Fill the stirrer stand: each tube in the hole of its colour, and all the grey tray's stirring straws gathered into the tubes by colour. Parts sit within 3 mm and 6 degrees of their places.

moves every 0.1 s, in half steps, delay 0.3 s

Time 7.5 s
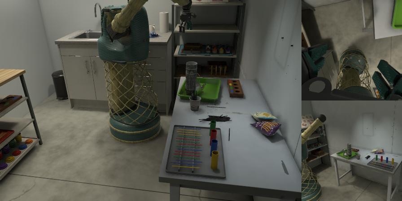C527 R572612790499600500439500421112e496522703

hold
B500500497
B500500490
B500500479
B500500468
B500500459
R499500497 B500500451
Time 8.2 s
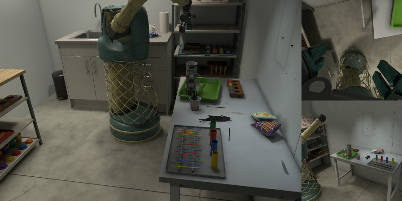C527 R571613787499600500438500422112e494522702

B500500442
B500500434
R498498499 B500500430
B500500426
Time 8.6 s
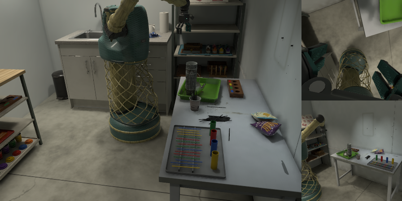C527 R563613767499600500426500433112e472522696

B500500422
B500500420
R497500501 B500500420
B500500422
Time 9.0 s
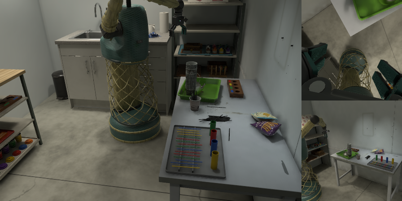C527 R545613743499600501413500451112e442522692

B500500425
B500500428
B500500434
B500500440
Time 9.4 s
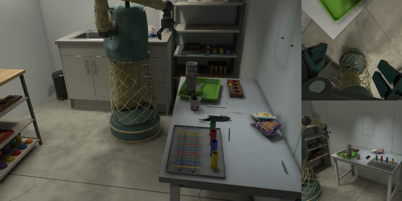C527 R525613723500600501405500470112e417522695

B500500449
B500500457
R502500501 B500500466
R504500501 B500500476
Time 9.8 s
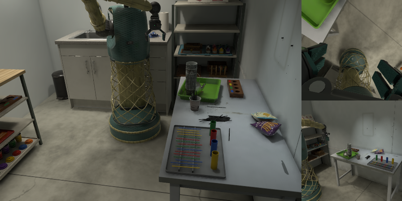C527 R502613710500600501401500489112e390522703

B500500487
R504500501 B501500496
B506500500
B512500501
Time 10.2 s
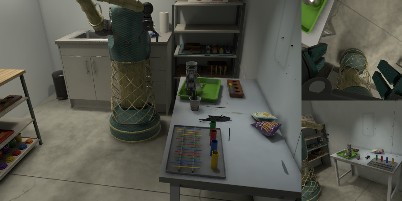C527 R491613705500600501400500498112e377522710

B519500501
B526500500
R501500498 B533500500
B540500500
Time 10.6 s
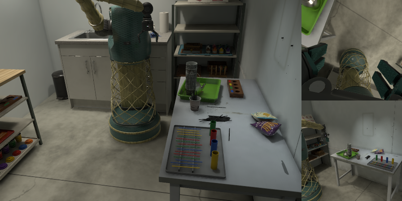C527 R491612700500600500400500498112e376522705

B546500500
B550500500
B555500500
B559500500
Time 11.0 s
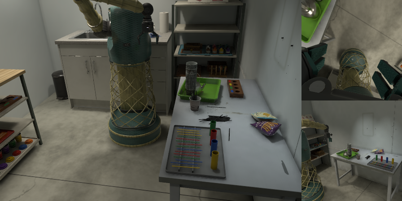C527 R492612686500600500400500498112e376522694

B563500500
B566500500
B568500500
B570500500
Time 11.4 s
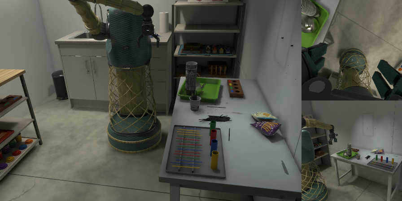C527 R492612662500600501400500498112e377522670

B571500500
B570500500
B571500500
B570500500
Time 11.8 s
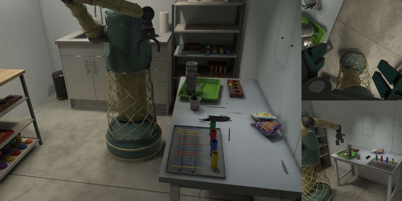C527 R493613628500600501400500498112e378522633

B567500500
B564500500
B561500500
B556500500
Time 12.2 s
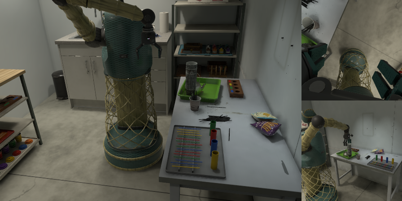C527 R494613597500600501400500498112e378522603

B551500500
B547500500
B542500500
B535500500
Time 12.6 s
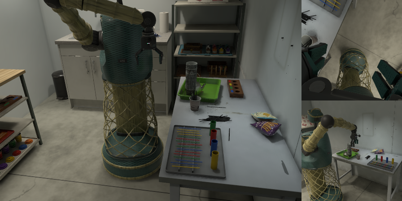C527 R494613573500600501400500498112e379522578

B529500500
B522500499
B515500499
B508500500
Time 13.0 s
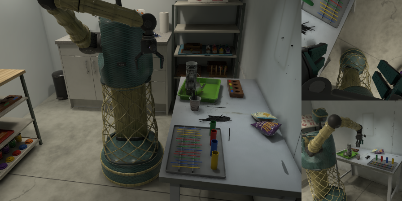C527 R494613558500600501400500498112e379522565

hold
hold
hold
hold
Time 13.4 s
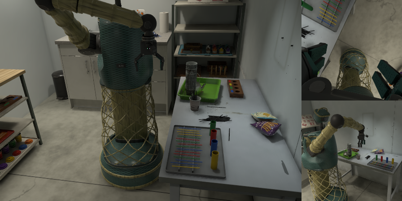C527 R494613553500600501400500498112e379522558

hold
hold
R501502498498502499500
R503504492497504497500
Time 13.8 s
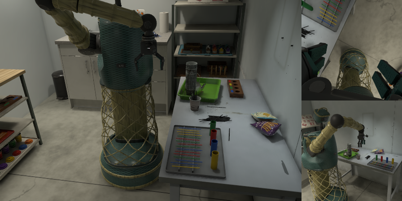C527 R494613553500600501400500498112e379522558

R506506489495506496500
R507510486494508494500e498506495
R509512482492510493500e494510494
R508514477491512490500e493508495
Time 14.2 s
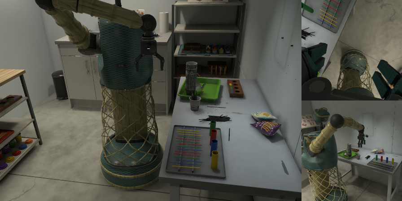C527 R495613552501600499400501500112e379521558

R511514474489512490500e495506496
R514514473488514487500e493506495
R515516469486516485500e491508495
R514516465487516483500e489510494
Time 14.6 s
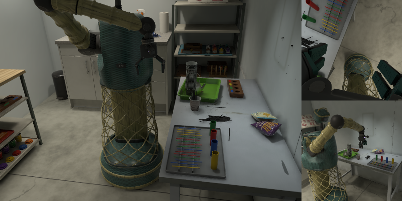C527 R497616547508599491401508509112e378523557

R517514464488516479500e487510493
R520512462487516476500e485510495
R520510460486514474500e485512495
R521506459487512472500e480512495
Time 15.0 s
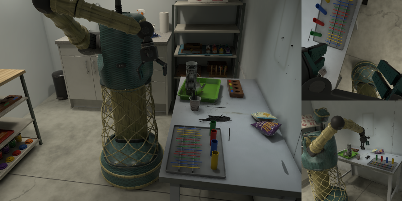C527 R500620540516597482404520518112e377525556

R520500454487510470500e477514494
R519494452485506469500e472514494
R516488448486502468500e467516497
R513482445484496467500e461516497
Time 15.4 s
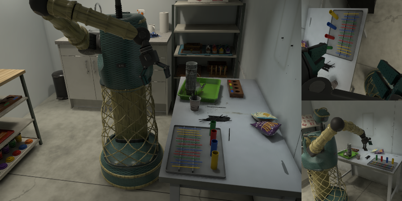C527 R504621531532590471412540525112e374527555

R508474441482492468500e456518497
R500468439481488470500e451520500
R493466440478484471500e447522500
R484464442478482473500e442524503
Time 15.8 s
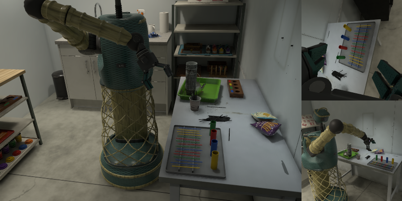C527 R508619520552576461424562520112e368531554

R478466448476480477500e442526503
R470470453476476479500e439528506
R465476460477474481500e439530506
R458486468477474486500e439534506
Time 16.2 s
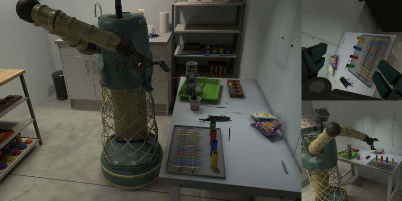C527 R506612507570558459437578501112e357535554

R450494478478472490500e438534508
R443504486479470495500
R437516493480470497500e442532514
R433526498482470502500e444532514
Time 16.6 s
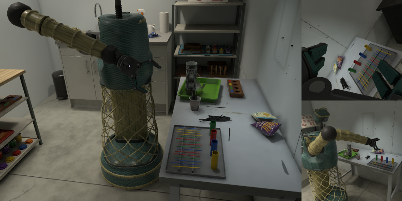C527 R497607499584542465449582475112e345540556

R427536504485470507500e445530517
R419546508486470510500e447528519
R413552507489470513500e448526520
R407554505494474517500e452522523
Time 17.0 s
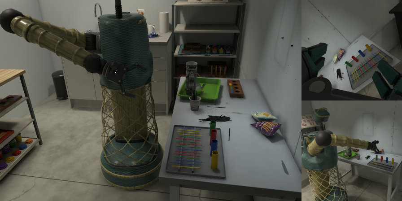C527 R483611498591537479458577453112e331547559

R401558503496476522500e455518525
R399554503498480525500e457516525
R393552496501486526500e458512528
R389550491503490529500e462508529
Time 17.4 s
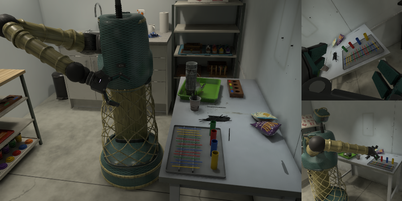C527 R463623500589545495461569439112e319553563

R386546487504494531500e467506529
R385542483505500534500e467504529
R382538480506504536500e469504527
R380536479506508536500e471502528
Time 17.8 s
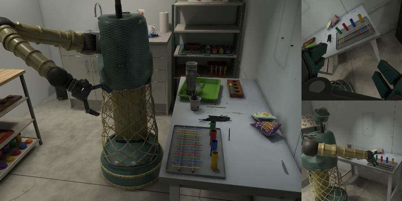C527 R439635499579562504455562435112e310557570

R378532478506510536500e474502527
R379530481506512536500e476502526
R381526482504514535500e476504526
R385522483503516533500e479504524
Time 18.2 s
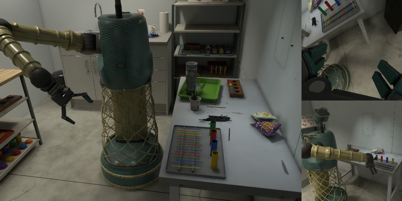C527 R413644496561579505439551440112e302559576

R389518484504518531500e479506522
R393514486504518531500e482504521
R398512488502518530500e485502518
R406510490501516528500e486504516
